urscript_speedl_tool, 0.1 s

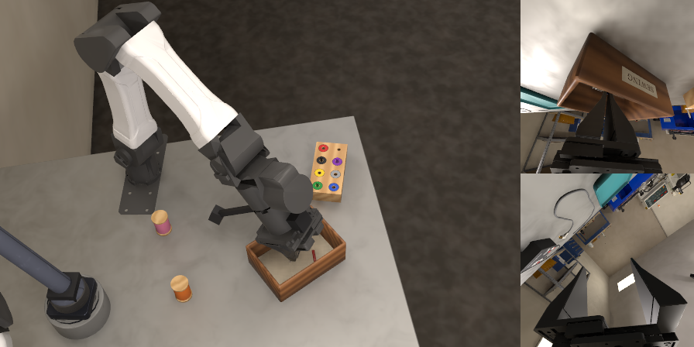R -139 882 153, 96 14 22, -13 -46 88, 75. L -29 976 570, 44 86 -25, 52 -1 85, 4. Camera 1009, -7 79 61, 100 8 0

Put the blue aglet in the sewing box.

speedl(in_tool([0.000, 0.000, 0.000, 0.00, 0.00, 0.00]), a=5) # right
rq_move(0) # right
speedl(in_tool([-0.001, 0.006, 0.001, 0.01, 0.00, -0.03]), a=5) # left
rq_move(206) # left
